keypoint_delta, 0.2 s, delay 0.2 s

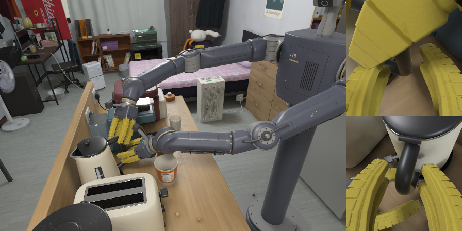R -253 543 705, -27 74 -62, -74 25 63, 47. L -241 617 722, -84 47 28, 31 -2 95, 47. Camera 723, -2 52 86, 100 5 0

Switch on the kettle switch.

R507481516496501503503498497 L527483490499501497502501505
